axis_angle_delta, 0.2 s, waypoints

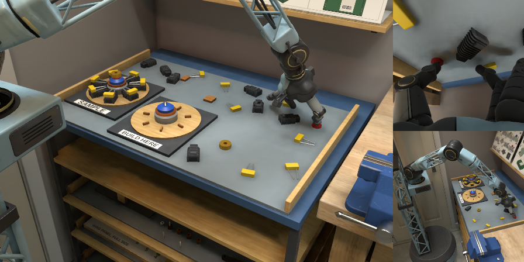R 784 -526 44, 45 -14 -88, 45 89 9, 82, tips 0 -53 175, 30 125 157, 0 51 178, -30 119 162. Camera -413 -760 718, 75 39 -54, 46 -89 0

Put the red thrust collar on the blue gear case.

position: 0.0 0.0 1.0; rotation: 0.99 -0.03 -0.10 0.6; gripper: 6.3; thumb: 0.0 1.1 -0.9; index: 0.0 0.0 0.0; middle: 0.0 -1.0 -0.8; ring: 0.0 0.6 -0.6
